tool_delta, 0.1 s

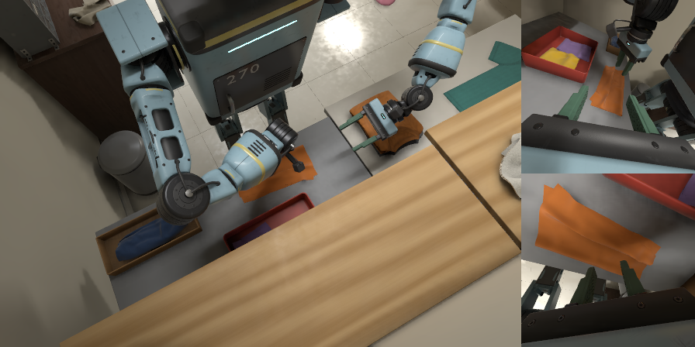R -20 944 412, -14 99 6, -48 -2 -88, 41. L 217 862 457, -85 38 -36, -45 -17 88, 65. Base. Camera 1045, -5 93 37, 100 6 0

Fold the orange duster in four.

R508476509502504518500 L510500487501508504500 B500500500
